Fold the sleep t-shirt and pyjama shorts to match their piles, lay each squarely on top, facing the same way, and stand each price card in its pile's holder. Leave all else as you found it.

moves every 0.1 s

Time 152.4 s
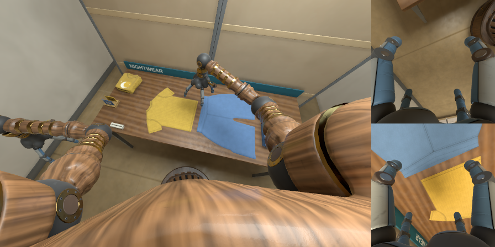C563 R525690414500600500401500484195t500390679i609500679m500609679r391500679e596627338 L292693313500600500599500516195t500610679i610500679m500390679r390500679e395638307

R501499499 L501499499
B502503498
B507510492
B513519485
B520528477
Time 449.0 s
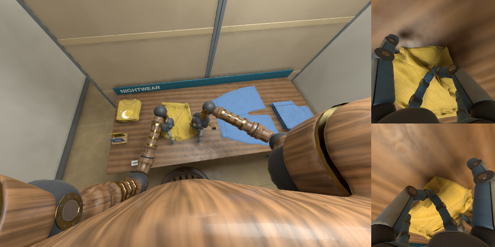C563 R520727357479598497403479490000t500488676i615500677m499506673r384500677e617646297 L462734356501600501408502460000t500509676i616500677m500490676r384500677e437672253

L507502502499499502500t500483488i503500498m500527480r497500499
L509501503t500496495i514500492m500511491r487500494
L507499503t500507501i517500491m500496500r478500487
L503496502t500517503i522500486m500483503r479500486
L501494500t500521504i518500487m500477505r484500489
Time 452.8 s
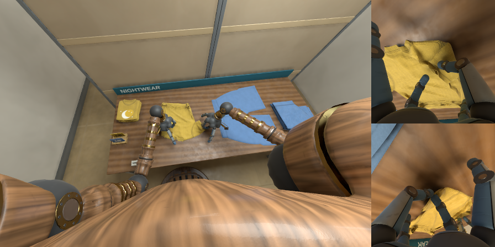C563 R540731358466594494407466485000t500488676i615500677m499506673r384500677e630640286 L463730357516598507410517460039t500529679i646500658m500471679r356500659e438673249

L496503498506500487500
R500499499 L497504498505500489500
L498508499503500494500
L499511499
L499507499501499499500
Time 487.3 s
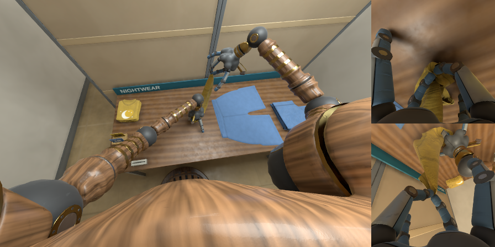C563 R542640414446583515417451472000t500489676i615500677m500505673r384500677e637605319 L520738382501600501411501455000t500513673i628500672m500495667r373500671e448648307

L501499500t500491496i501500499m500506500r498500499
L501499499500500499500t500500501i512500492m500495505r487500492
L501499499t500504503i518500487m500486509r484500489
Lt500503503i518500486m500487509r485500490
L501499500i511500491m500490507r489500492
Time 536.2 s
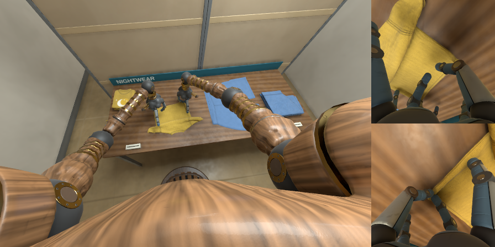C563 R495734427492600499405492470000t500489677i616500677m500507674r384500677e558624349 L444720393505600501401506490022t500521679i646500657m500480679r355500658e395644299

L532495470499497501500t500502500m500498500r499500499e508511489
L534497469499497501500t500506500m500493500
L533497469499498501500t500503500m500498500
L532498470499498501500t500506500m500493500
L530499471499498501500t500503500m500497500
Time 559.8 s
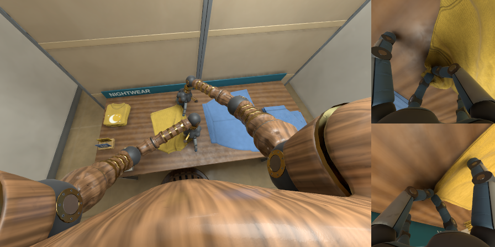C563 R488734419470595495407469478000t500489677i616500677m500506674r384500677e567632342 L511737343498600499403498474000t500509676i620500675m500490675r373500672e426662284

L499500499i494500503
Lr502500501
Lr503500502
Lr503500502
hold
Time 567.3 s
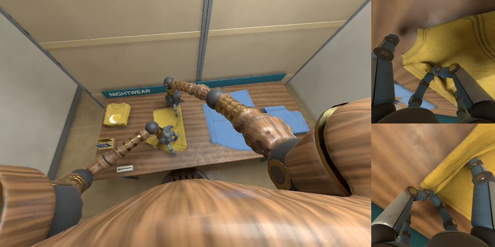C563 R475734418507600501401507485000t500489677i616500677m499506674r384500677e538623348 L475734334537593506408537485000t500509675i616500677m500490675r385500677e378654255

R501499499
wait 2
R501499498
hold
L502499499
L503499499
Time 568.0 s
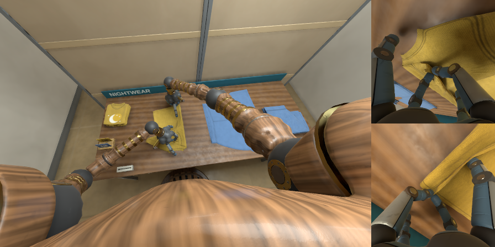C563 R475734418507600501401507485000t500489677i616500677m499506674r384500677e538623348 L475734334537593505409538485000t500509675i616500677m500490675r385500677e378654255

hold
hold
hold
R499499498500500501500 L500500499500500502500
R496499498500500502500 L500500499500500503500
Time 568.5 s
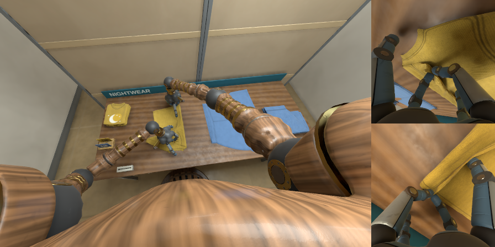C563 R474734417506600501401506485000t500489677i616500677m499506674r384500677e538623348 L475734334536593505408536485000t500509675i616500677m500490675r385500677e378654255

R496499498500500503500 L500499499500500504500
R497498498500500503500t500523484m501472478 L500499499500500504500
R498498498500500503500t500521486m501474481 L500500499500500504500
R499499499500500503500t500520487m500475482 L500500499499500504500
R499499498499500503500t500515491i508500496m500482488r492500496 L499499499499500504500
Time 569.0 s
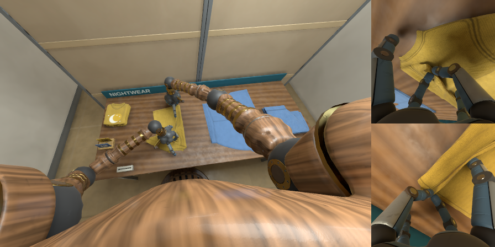C563 R472734417501600500401501485000t500488677i616500677m499506674r384500677e539624348 L474734334529596504405529485000t500509675i616500677m500490675r385500677e379654258

R499499498499500503500t500503498i517500491m501499499r479500488 L499499499500500504500
R499499498500500503500t500494501i522500487m501511504r479500487e500498501 L499499499500500504500
R498499498500500503500t500494502i519500487m501512505r484500489 L500499499499500504500t500480486m500529477
R498498498500500503500t500490502i514500489m500516505r488500490 L500499499499500504500t500482487m500526480
R499498497499500503500t500496501i510500492m500507502r490500492 L499500499500500503500t500483489m500525482r499500500
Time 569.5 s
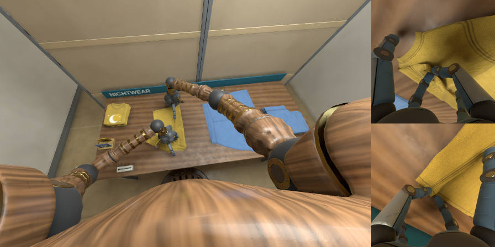C563 R470734417495600499401495485020t500480679i642500661m500519679r359500661e541625348 L473734333522598503404522485000t500509676i616500677m500490675r385500677e381655261

R499498497499500503500t500495500m500506500 L499500499500500503500t500489493i508500496m500519488r492500496
R498499498500500503500t500498500m500502500 L499499498499500504500t500500499i517500491m500504498r483500491
R498499498500500503500t500496500m500504500 L499499499499500504500t500508503i523500487m500493503r478500487
R498498497500500503500 L499499499500500504500t500510503i520500487m500490504r482500489
R497498497t500497500m500503500 L499499499500500504500t500510503i514500489m500487504r486500490
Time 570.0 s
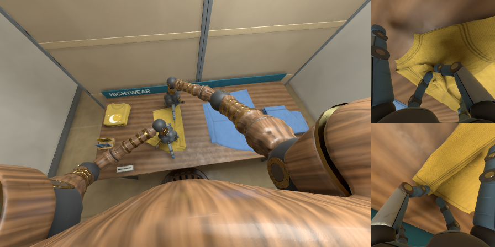C563 R469734416490600499402490485029t500476679i646500658m500524679r354500657e544626347 L472734333515599502402515485014t500517678i639500663m500484678r362500664e382655263

R496499497500500501500 L498499498499500504500t500505501i509500493m500493502r490500492
R494499497500500501500 L498500499499500504500t500503500m500496500
R493499496500500501500 L498500499500500504500t500502500m500498500
R492498496500500501500 L497499499500500504500t500504500m500496500r499500499
R492498496500500502500t500499500m500501500 L497498498500500504500t500503500m500497500
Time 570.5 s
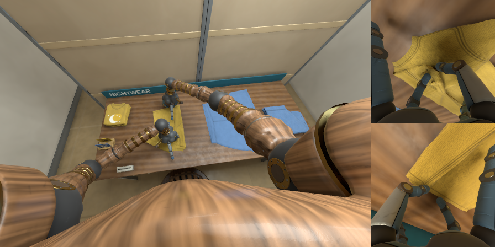C563 R464734415488599498402488485032t500474679i646500658m500526679r354500657e542626347 L470734333508600501402508484027t500523679i645500659m500477679r354500658e384655266

R492498496 L497499498499500504500t500503500m500497500
R493498496 L496499498499500503500
R494498497500500501500 L493499498500500502500
R496498497 L490499497500500502500t500501500m500499500
R497498496 L489500497500500502500m500499500
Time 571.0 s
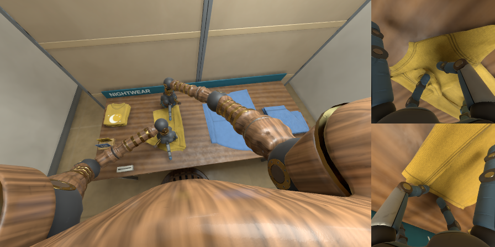C563 R461734413487599498402487485033t500473679i646500658m500526679r354500657e540626346 L465734332503600500401503484032t500526679i645500659m500474679r354500658e383654267

R498497497 L489499497500500502500
R500496497 L490499497e496499498
R500495496m500501500 L490499498499500502500t500501500m500499500e497499498
R501494496 L491499499
R501493496 L493498499
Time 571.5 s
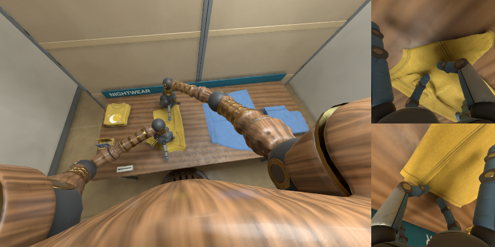C563 R460732412487599498402487485034t500473679i646500658m500527679r354500657e542626346 L459734331501600500401501484034t500527679i645500659m500473679r354500658e380653265

R501492495 L494496500
R501491495 L495494500
R502491495 L495492500
R502491494t500499500 L495491500t500501500m500499500
R502490494e506497503 L495489501
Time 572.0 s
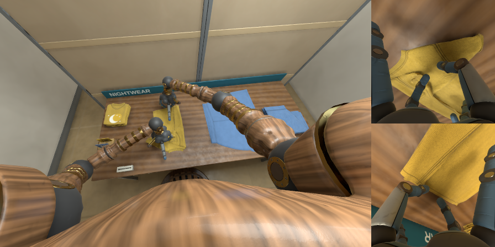C563 R460727410487599499402487485035t500473679i646500658m500527679r354500657e546627346 L456730332501600500401501484035t500527679i645500659m500473679r354500658e377651265

R503489494 L496487502
R503489494 L497487502
R504490494 L498488501
R503493496 L499492500
L500497500
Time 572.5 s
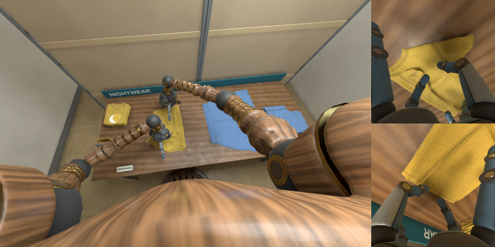C563 R461723408487599499402487485035t500472679i646500658m500527679r354500657e551627347 L454724333501600500401501484036t500528679i645500659m500472679r354500658e375649266

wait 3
L501499499
hold
R502499499
hold
hold
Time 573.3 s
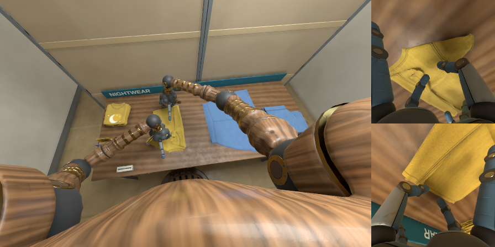C563 R461723408487599498402487485035t500472679i646500658m500527679r354500657e551626347 L454724333501600500401500484036t500528679i645500659m500472679r354500658e375649266

hold
B500504500
B499515500
B499529499
R497499498500500500500 B499540499
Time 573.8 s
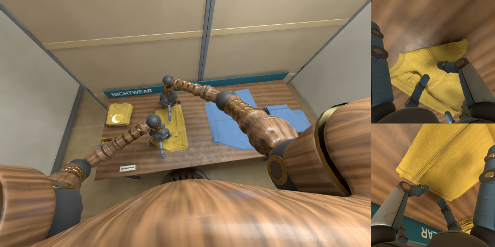C563 R460723407486599498402486485035t500472679i646500658m500527679r354500657e551627347 L453724333500600500401500484036t500528679i645500659m500472679r354500658e374649266

B498545500
B498544500
R501499499 B499536500
B499522500
hold
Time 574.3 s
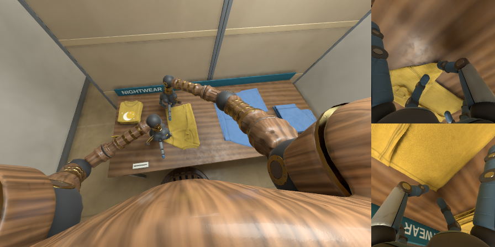C563 R463723408487599498402487485035t500472679i646500658m500527679r354500657e555627348 L457724333501600500401501484036t500528679i645500659m500472679r354500658e379649267

hold
hold
hold
hold
hold
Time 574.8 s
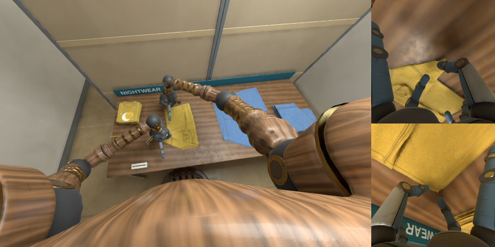C563 R461723408486599498402486485035t500472679i646500658m500527679r354500657e551627347 L454724333500600500401500484036t500528679i645500659m500472679r354500658e375649266

hold
hold
hold
R507497498 L498498501
R511495497m500501500 L493496502
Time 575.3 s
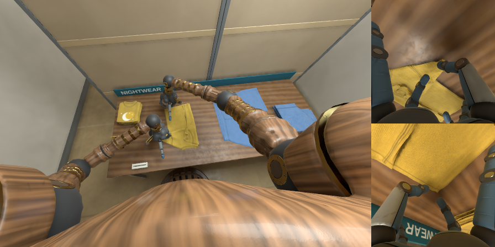C563 R463722407486599498402486485035t500472679i646500658m500527679r354500657e552627347 L453724333500600500401500484036t500528679i645500659m500472679r354500658e374649266

R513494496 L491495503500500499500
R514494496 L491495504
R515493496 L491495504501500499500
R517493495t500499500 L490495504t500501500m500499500
R519493494 L489494506500500499500
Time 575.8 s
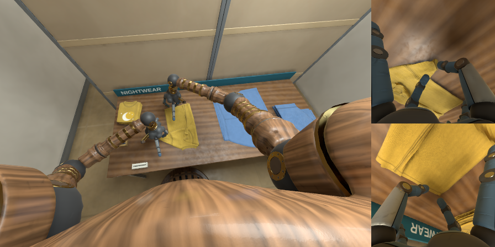C563 R471719405486599498402486485036t500472679i646500658m500528679r354500657e562629346 L448721336502600500401502484037t500528679i645500659m500472679r354500658e371647264

R520492493500500499500 L488493507500500499500
R521492491 L487493509500500499500
R521492489t500499500m500501500e521500497 L486493510500500499500t500501500m500499500
R521492486e522501496 L486493512501500498500
R521492483499499499500 L486493514501500498500t500501500m500499500
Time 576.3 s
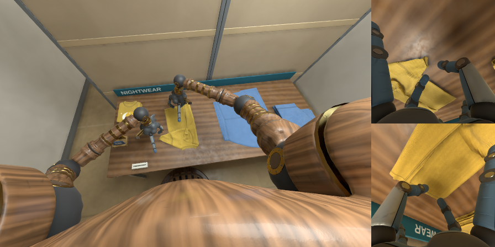C563 R482715400487599499402487485038t500471679i646500658m500529679r354500657e575630342 L440718343505600501401505484039t500529679i645500659m500471679r354500658e367644264

R519494477m500501500 L487494516501501499500m500499500
R519495472t500499500m500501500 L488495520501502499500
R519496467500500499500 L490496524500503499500
R521496463500500498500m500501500 L490496527501504499500t500501500m500499500
R523497460499500498500e525508481 L492495530501505500500
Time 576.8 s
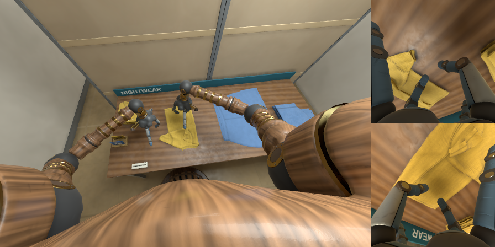C563 R493712383489599499402489485040t500470679i646500658m500530679r354500657e590636333 L433715356507600501401508490041t500530679i645500659m500470679r354500658e365640271

R524497460t500499500m500501500e526506480 L494495532501505500500t500501500m500499500
R522498463499500498500m500501500 L497496534501505500500t500501500m500499500
R518499465 L498497534501506500500
R510500466499501498500 L500498533502506500500
R501501466499502497500t500499500m500501500 L502499531502506500500t500501500m500499500
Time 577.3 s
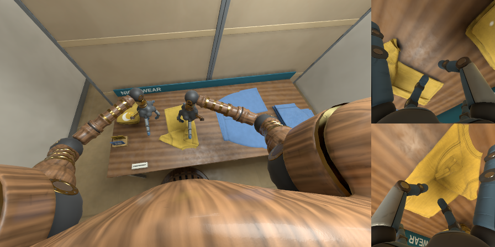C563 R501712363491600499401491486042t500469679i646500658m500531679r354500657e602641321 L432714375508600501400508501043t500531679i645500659m500469679r354500658e368634286

R488502462499502497500 L505500529501506500500
R477503459500502497500 L508502529501507501500
R471504461500503497500 L511504529502507501500
R469504466500503498500 L513505529502507501500
R470505473500502498500 L515506526501507501500
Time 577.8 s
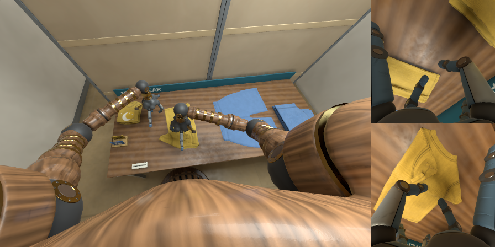C563 R488714343496600500400496491044t500468679i646500658m500532679r354500657e593648317 L438717392507600500401507515044t500532679i645500659m500468679r354500658e377630302

R472505479500502499500 L516506522501506502500
R473505485500502499500 L517506516502505502500
R475506488500502499500 L518505513502505501500
R476507490 L517505509501505500500
R477506493500501500500 L515505507501504501500
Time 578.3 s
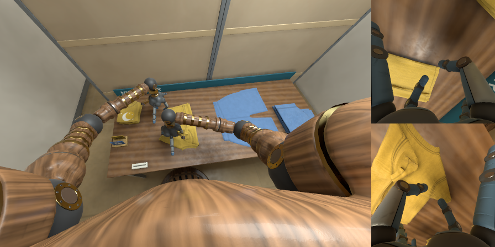C563 R473718337499600499400498494044t500468679i646500658m500532679r354500657e578652318 L446721400505600500403505525044t500532679i645500659m500468679r354500658e388627313

R479506495500502500500 L514505507501503501500e514496513
R481506496 L513505506501503500500e514496512
R483505498501501500500 L512505504500503500500
R484505498501501500500 L512504503500502501500
R485505499 L511504502501502501500
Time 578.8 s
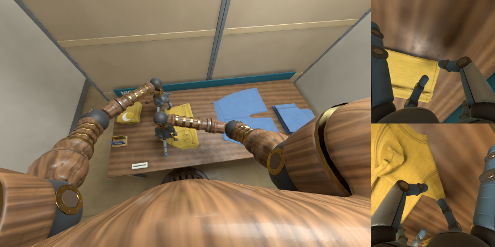C563 R463721335500600500400500497044t500468679i646500658m500532679r354500657e567654319 L453724403503600500405503530044t500532679i645500659m500468679r354500658e395626318

R487504499500501500500 L510503502501502500500
R488504500 L508503502501502500500
R488503499 L508503502
R493501499 L505502500500501500500
R499500499501501501500
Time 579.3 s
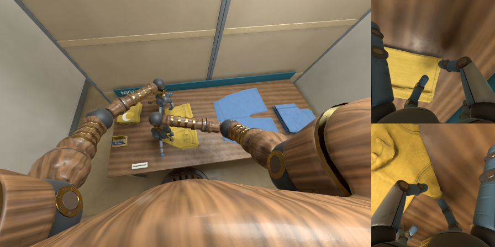C563 R457723335500600499400500498044t500468679i646500658m500532679r354500657e560653320 L457726404503600500406503533044t500532679i645500659m500468679r354500658e399626320

hold
R501499499
hold
hold
R500500500 L500499499
hold
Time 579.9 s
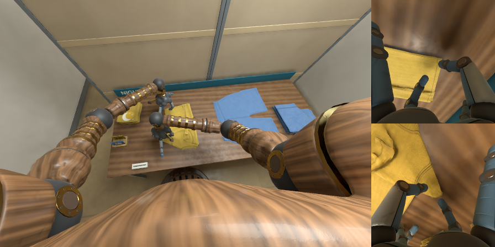C563 R457723336499600500400499499044t500468679i646500658m500532679r354500657e561654319 L457726404503600501406503533044t500532679i645500659m500468679r354500658e399626320

L500499499
hold
hold
R498499499500501499500 L499499499
R496500499500502499500 L498500499500499500500t500499500m500501500
R494500498500503499500 L497502498t500496499i500500499m500506498r502500502
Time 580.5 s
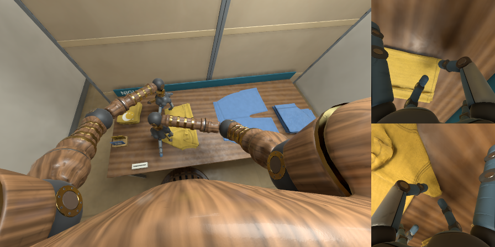C563 R456723336501600500400501501044t500468679i646500658m500532679r354500657e559653320 L456726404504600501405503532043t500532679i645500659m500469679r354500658e399626320

R492501498500505499500 L496503498499498500500t500498500i501500499m500502500r499500500
R491502498500506499500 L496504498499498500500t500496499i501500499m500506498r501500501
R491504499500507499500 L496505498500498500500t500491496i499500501m500513494r504500503
R491506499500508499500 L497507498500498499500t500499500i503500497m500501500r501500500
R493508498500508499500 L498507499499498499500t500494498i501500499m500508497r500500499
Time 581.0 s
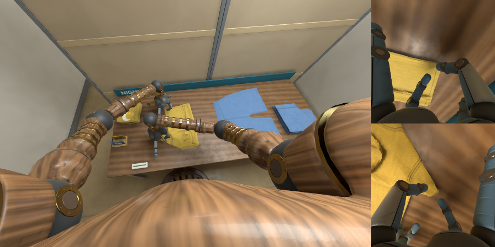C563 R451726335503600499401503514044t500468679i646500658m500532679r354500657e552654319 L454730404505600499404505528028t500525677i642500661m500478676r361500663e399628318

R495508499501508499500 L499507499t500504503i504500496m500493504r494500494
R498509499501507499500e493500501 L500506499i505500496
R500510499500504499500 L502505498
R501511500 L502504499
R501510499 L501503499i501500499
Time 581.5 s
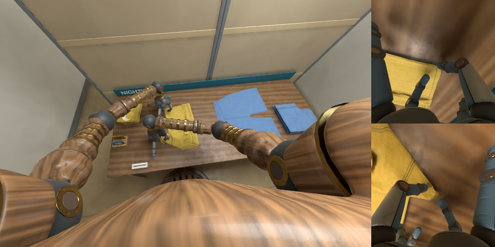C563 R450732335505600498403506522044t500468679i646500658m500532679r354500657e549654318 L454733404505600499404505528035t500528679i646500657m500472679r360500663e401629318

R501508499 L501502499
R500504499 L501501499
R501501499
hold
hold
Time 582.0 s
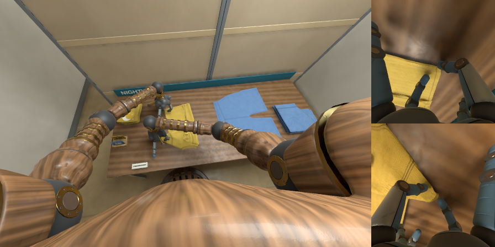C563 R450733335505600499403505522044t500468679i646500658m500532679r354500657e548655318 L454733404505600499404505528036t500528679i646500657m500472679r360500663e401629319

R501501499 L501501498
R500503499 L501503498
R500506499 L500505499
R501507499 L500506499
R501506499 L500505499
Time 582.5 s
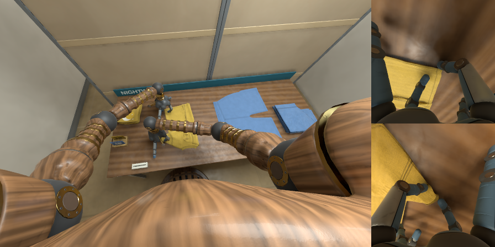C563 R450736335505600499403505522044t500468679i646500658m500531679r354500657e548655317 L454736404505600499404505528036t500527679i646500657m500472679r360500663e403630318

R501504499 L501503499
L501502499
hold
Rm500502501 Lt500502500
hold
Rt500502500m500500501 Lt500501501
R503501499500500500500t500508497i498500501m500491497r502500502 L502501499500500500500t500497499i498500502m500506497r495500496
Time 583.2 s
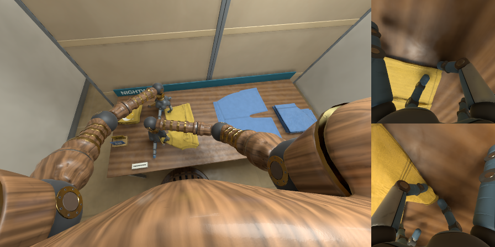C563 R449737336504600499403505522042t500468679i646500658m500531678r354500657e548655317 L453737404504600499404504528035t500527678i646500657m500472679r360500663e403630319

Rt500517492i495500504m500478489r505500504 L503501499500500501500t500490496i494500505m500515493r498500499
R503501499t500525486i492500506m500466479r508500507 Lt500483491i493500506m500526486r502500501
R503500499t500522487i492500506m500470480r508500507 L503500498t500483490i492500506m500525485r508500506
R503499498t500513492i492500506m500482489r508500506 Lt500482489i492500506m500525483r508500506
R503498498t500511494i492500506r508500506 L502498498i492500506m500515490r508500506
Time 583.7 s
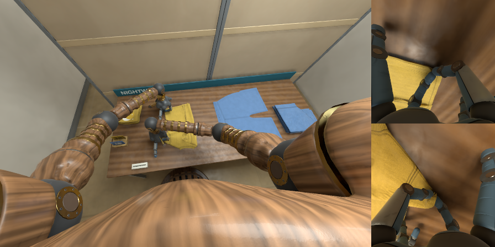C563 R451737335504600499403505522002t500487671i636500665m500509667r363500665e549656316 L454737403503600499404504528000t500510670i637500665m500496666r364500666e404630319

R503499499t500512493i492500505m500483490r508500505 L502499499t500489494i492500505r508500505
R503500499500500499500t500514493i492500505m500484492r508500505 L503499499t500488493i492500505m500516489r508500505
R503500499t500512496i492500505m500489496r508500505 Lt500487494i492500505m500516491r508500505
R502499499t500511496i493500504m500492498r506500504 L502499498t500489496i493500504m500513494r507500504
R503499499t500508496i501500499m500497500r499500499 L502499498500500499500t500493498i501500499m500507498r499500499
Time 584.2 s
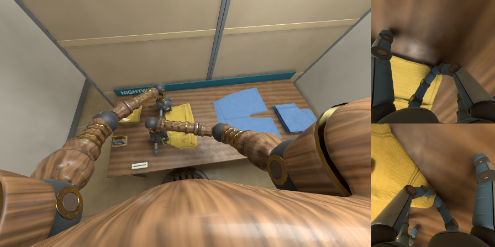C563 R452737335505600499403506522002t500486675i625500673m500508671r374500673e550656316 L455737403503600499404504528000t500510673i625500673m500496670r376500673e404630319

Rt500503499i514500491m500504505r487500491 L502499498t500502502i513500491m500496504r486500491e502497503
R503500499t500496503i520500487m500510507r486500490 L502499499t500506504i521500485m500488508r484500489
R503500499500500499500t500500503i518500487r483500487 L502499499i518500487m500489508r485500489
Rt500504500i506500495m500501500r492500494 L503500498r490500491
R502500499t500509496i497500502m500491494r503500502 L502500498m500498502r492500493
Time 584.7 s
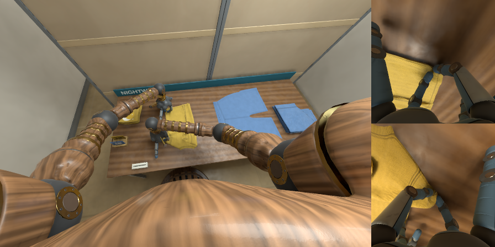C563 R453737335506600499403506522009t500487677i644500659m500516677r357500660e550656316 L456737403504600499404504528007t500514677i646500658m500487677r359500661e404630319

R503500498t500515492i492500506m500481488r508500506 L503500498500500499500t500497500i499500500m500502499r497500497
R503500498500500499500t500518489i492500506m500475483r508500506 Lt500491496i496500504m500511493r504500503
R503499499t500521485i492500506m500470477r508500506 L503501498t500482490i494500505m500523484r506500505
R503499499t500521484i492500505m500468476r508500505 L503500498t500477484i492500506m500531476r507500506
R503499499500500499500i492500505r508500505 L502499498500500499500t500478484i492500506m500530475r508500506
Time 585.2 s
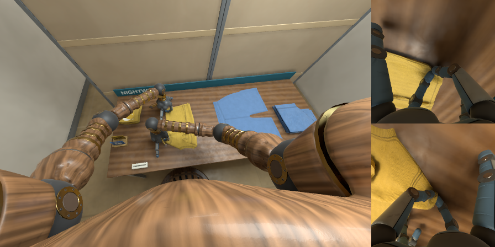C563 R454737334507600499403507522001t500492675i633500668m500514675r369500669e551656315 L457737403505600499404505528000t500509676i640500662m500491675r361500663e404630319

Ri492500505r508500505 L502499498t500478484i492500506m500531475r508500506
R502500499499500499500i492500505r508500505 L502499498499500499500i492500505r508500505
R503500499499500498500i491500505r508500504 Li492500505r508500505
Ri492500504r505500502 L501499499i492500505r508500505
Ri494500503r503500501 Li492500505r508500505
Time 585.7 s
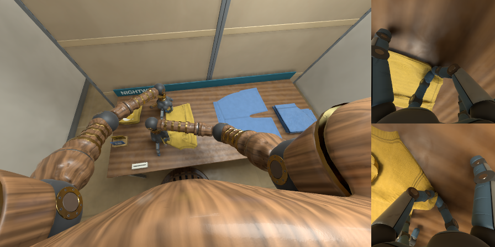C563 R455737334510599498403510522001t500492675i620500675m500513675r381500676e550656316 L458737402507600498404507528000t500508676i628500671m500492675r372500671e404630319

Ri495500502r504500501 Li491500505r509500505
Li492500504r509500504
Li494500503r507500503
Rr501500501 Li495500502r504500502
hold
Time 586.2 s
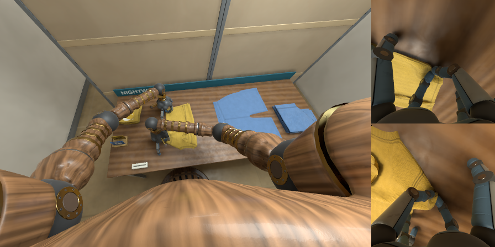C563 R455737334510599498403510522001t500492675i615500677m500513675r384500677e550656316 L458737402507600498404507528000t500508676i616500677m500492675r384500677e404630319

hold
R501499499 L501498499
R501498499501500501500 L501497499501499500500
R501497499 L500496499
R501497499500499502500 L500496499501500501500
R500497499500499502500 L500496500501500501500
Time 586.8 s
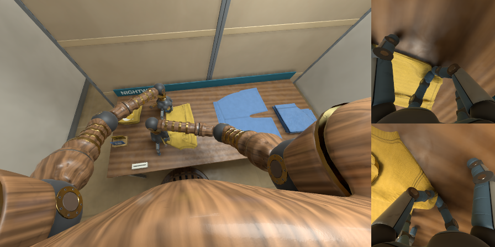C563 R455736334508600498403508522001t500492675i615500677m500513675r385500677e551656315 L458736403506600499404506527000t500508676i615500677m500492675r384500677e403630318

R500496499501499502500 L500495501501499501500
R501495498501499502500 L500495501501499501500
R501496497501499502500 L500496501501499501500
R500497497501498502500 L499497502501498500500
R500496497501497502500 L498498504
